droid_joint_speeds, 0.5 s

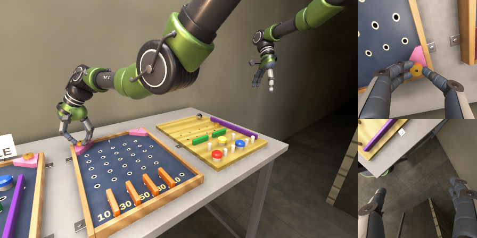R joints -14 73 3 10 -115 15, 686 -51 185, 0 0 -100, 100 0 0, 126, tips 0 -75 146, 12 74 147, -12 74 147. L joints 51 35 53 -32 -63 -123, 437 750 36, 0 0 -100, -17 99 0, 14, tips 0 16 144, 12 -15 146, -12 -15 146. Torso joints 723. Base. Camera -129 412 336, 93 -5 -36, -5 -100 0

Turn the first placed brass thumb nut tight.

[0.00, 0.01, -0.02, 0.00, 0.01, 0.00, 0.00, 0.000, 0.000, 0.000, 0.000, 0.000, 0.000, 0.000, 0.000, 0.000, 0.01, -0.04, 0.07, 0.10, 0.09, -0.24, 1.00, 0.000, 0.000, 0.000, 0.000, 0.000, 0.000, 0.000, 0.000, 0.000, 0.000, 0.000, 0.000, 0.000]
